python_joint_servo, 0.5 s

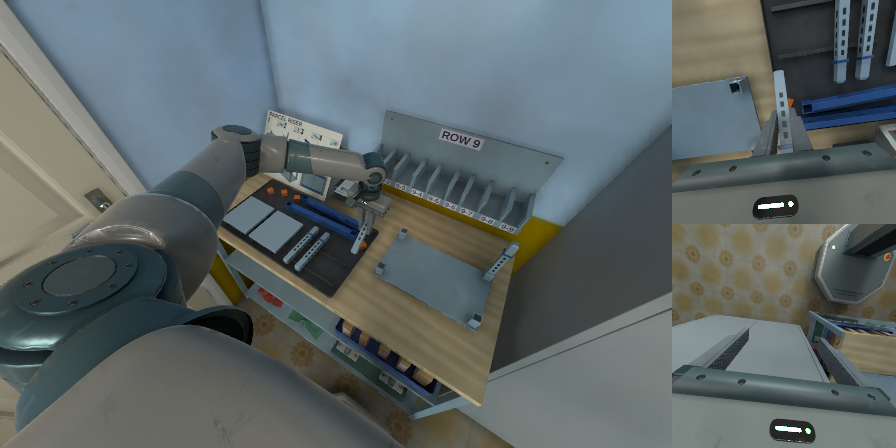R joints -4 104 -21 130 85 -62 39, 360 -495 1041, 0 0 -100, 0 100 0, 128. L joints 72 42 -93 90 74 -74 50, 640 277 910, 4 1 -100, 0 100 1, 19. Torso joints 854. Base. Head 34 49. Camera 120 43 1576, 54 37 -75, 56 -83 0
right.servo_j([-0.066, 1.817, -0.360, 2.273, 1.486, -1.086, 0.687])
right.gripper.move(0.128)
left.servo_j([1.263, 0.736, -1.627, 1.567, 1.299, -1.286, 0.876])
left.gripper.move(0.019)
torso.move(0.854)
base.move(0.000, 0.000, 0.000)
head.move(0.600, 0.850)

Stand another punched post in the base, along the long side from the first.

right.servo_j([-0.064, 1.818, -0.362, 2.274, 1.488, -1.085, 0.686])
left.servo_j([1.251, 0.703, -1.624, 1.704, 0.857, -1.144, 1.180])
left.gripper.move(0.000)
head.move(0.598, 0.850)
